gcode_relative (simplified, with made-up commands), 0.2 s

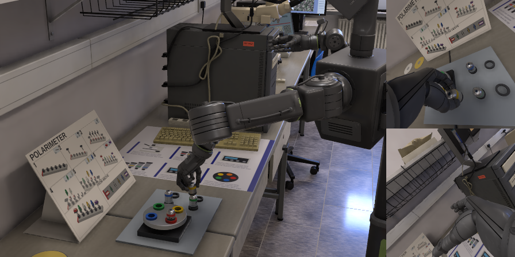R 442 -272 471, 48 86 -15, 87 -49 -6, 81, tips 13 -10 103, 18 89 104, 3 90 105, -11 90 102, -24 88 86. L 451 258 114, -13 -15 -98, -71 -68 19, 19, tips 13 -24 105, 20 -55 105, 6 -56 105, -8 -34 48, -18 -34 44. Base. Camera -402 1450 871, 54 -76 -36, -81 -58 0

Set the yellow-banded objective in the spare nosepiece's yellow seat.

T2 G91 G1 X-0.9 Y26.3 Z2.6 A0.1 B-0.1 C23.2 S4.2
T2 M100 (little) -0.3 -0.9 -0.8
